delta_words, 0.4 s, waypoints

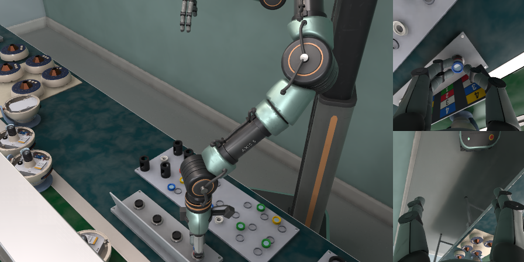R -20 627 1512, 0 100 0, -23 0 -97, 126, tips 0 -75 146, 12 74 147, -12 74 147. L 8 845 643, 0 100 0, 3 0 -100, 17, tips 0 18 146, 12 -17 147, -12 -16 147. Base. Camera 893, 0 61 79, 100 -1 0

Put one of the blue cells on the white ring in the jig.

R right 0 tipaway 0 L up 2 tipaway 0 open 17t500510500i500491500m500491500 B500500500
